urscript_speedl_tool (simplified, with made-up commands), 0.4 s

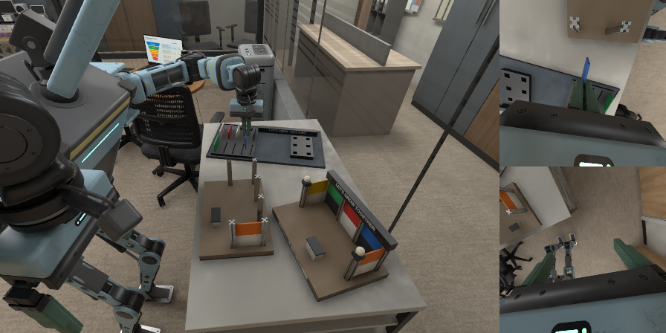R -186 304 165, 0 100 1, -9 1 -100, 110. L -9 506 815, 0 100 0, -100 0 7, 3. Base. Camera 699, 0 63 77, 100 -1 0

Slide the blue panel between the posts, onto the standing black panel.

right: speedl(in_tool([0.000, 0.000, 0.000, 0.00, 0.00, 0.00]), a=5)
right: rq_move(0)
left: speedl(in_tool([0.219, -0.048, -0.048, 0.00, 0.00, -0.11]), a=5)
left: rq_move(255)
set_base([0.000, 0.000, 0.000])
